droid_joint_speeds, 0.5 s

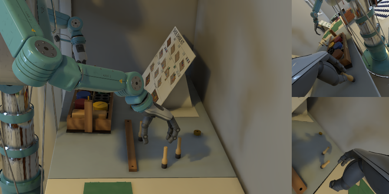R joints 42 56 -69 92 38 -38 39, 486 -311 133, 0 0 -100, 98 20 0, 59, tips 15 9 124, 24 83 125, 7 84 125. L joints -33 42 8 106 79 -60 -80, 210 336 77, 0 0 -100, -35 94 0, 5, tips 15 -35 125, 24 -54 126, 6 -55 126. Torso joints 456. Base. Camera 325 -1461 800, 9 91 -41, 100 -8 5

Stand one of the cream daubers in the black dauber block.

[0.00, 0.00, 0.00, 0.00, 0.00, 0.00, 0.00, 0.39, 0.000, 0.000, 0.000, 0.000, 0.000, 0.000, 0.000, 0.000, 0.000, -0.05, 0.05, 0.06, 0.20, -0.03, -0.04, 0.19, 1.00, 0.004, -0.024, -0.006, -0.001, 0.008, -0.004, -0.001, 0.012, -0.005, 0.000, 0.000, 0.000, 0.000]
